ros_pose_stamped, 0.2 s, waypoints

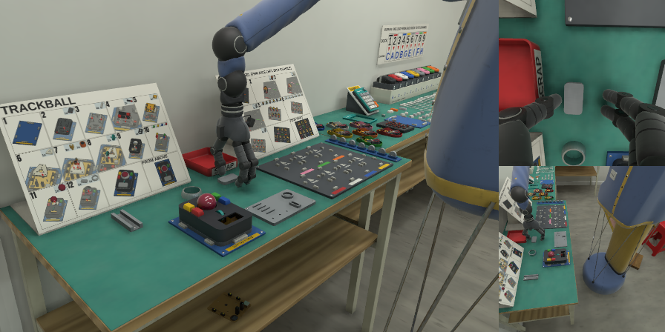R 669 -203 20, -1 -1 -100, -94 35 0, 70, tips 0 -47 175, 15 46 177, -15 45 177. Camera 165 733 483, 40 -83 -38, -90 -44 3
pose: {position: {x: 0.6695, y: -0.2025, z: 0.0203}, orientation: {x: 0.569, y: -0.822, z: 0.000, w: 0.005}}
gripper: {position: 0.0699}
thumb: {thumb_x: 0.0000, thumb_y: -0.0469, thumb_z: 0.1752}
index: {index_x: 0.0152, index_y: 0.0456, index_z: 0.1768}
middle: {middle_x: -0.0152, middle_y: 0.0454, middle_z: 0.1767}

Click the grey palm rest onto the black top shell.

pose: {position: {x: 0.6628, y: -0.2001, z: 0.0147}, orientation: {x: 0.569, y: -0.822, z: 0.001, w: 0.004}}
gripper: {position: 0.0695}
index: {index_x: 0.0152, index_y: 0.0457, index_z: 0.1768}
middle: {middle_x: -0.0152, middle_y: 0.0452, middle_z: 0.1768}
